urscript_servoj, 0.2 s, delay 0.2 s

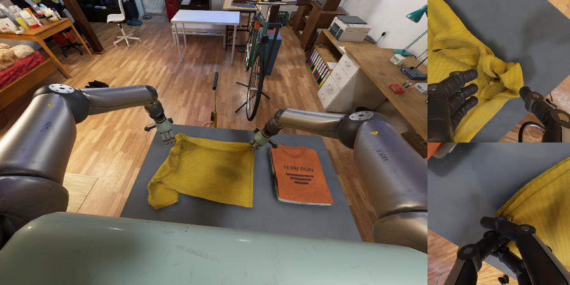R joints 78 23 -123 57 -37 15 -15, 655 -196 82, 13 23 -96, -85 52 1, 0, tips 0 8 140, 23 -15 138, 0 22 152, -23 -14 139. L joints 85 33 -119 62 -54 12 -31, 634 315 143, 4 -7 -100, 91 42 1, 61, tips 0 40 145, 23 -39 147, 0 -39 146, -23 -39 146. Torso joints 900. Base. Head 5 55. Camera 130 7 835, 57 5 -82, 9 -100 0
servoj([1.3635, 0.4041, -2.1552, 0.9881, -0.6395, 0.2618, -0.2599]) # right
rq_move(255) # right
set_thumb([0.000, 0.008, 0.140]) # right
set_index([0.023, -0.015, 0.138]) # right
set_middle([0.000, 0.022, 0.152]) # right
set_ring([-0.023, -0.014, 0.139]) # right
servoj([1.4768, 0.5825, -2.0811, 1.0823, -0.9504, 0.2103, -0.5492]) # left
rq_move(131) # left
set_thumb([0.000, 0.040, 0.145]) # left
set_index([0.023, -0.039, 0.147]) # left
set_middle([0.000, -0.039, 0.146]) # left
set_ring([-0.023, -0.039, 0.146]) # left
set_torso([0.900])
set_base([0.000, 0.000, 0.0000])
set_head([0.0878, 0.9582])

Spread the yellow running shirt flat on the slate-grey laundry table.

servoj([1.3634, 0.4036, -2.1553, 0.9867, -0.6395, 0.2625, -0.2602]) # right
set_thumb([0.000, 0.023, 0.126]) # right
set_middle([0.000, -0.014, 0.137]) # right
servoj([1.5138, 0.6555, -2.1241, 1.3192, -0.9474, 0.1033, -0.6598]) # left
rq_move(126) # left
set_thumb([0.000, 0.042, 0.145]) # left
set_index([0.023, -0.040, 0.147]) # left
set_middle([0.000, -0.040, 0.146]) # left
set_ring([-0.023, -0.040, 0.146]) # left
set_base([0.000, 0.000, -0.0001])
